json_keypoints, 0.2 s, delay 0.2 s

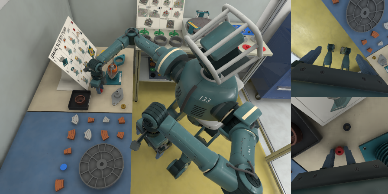R 365 -471 14, -1 0 -100, -79 -61 0, 30. L 413 56 247, 0 0 -100, 0 -100 0, 110. Base. Camera 627 235 889, -42 -45 -79, -79 61 8
{"right": {"points": [365.8, -471.0, 134.0, 385.0, -455.5, 13.9, 345.0, -486.3, 14.2]}, "left": {"points": [413.1, 55.7, 367.3, 413.2, -9.3, 247.3, 413.0, 120.7, 247.3]}, "base": [0.0, 0.0, 0.000]}

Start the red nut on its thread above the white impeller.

{"right": {"points": [365.7, -470.9, 139.1, 373.0, -464.8, 19.0, 357.1, -477.0, 19.1]}, "left": {"points": [413.0, 55.7, 367.3, 413.2, -9.4, 247.3, 413.0, 120.6, 247.2]}}
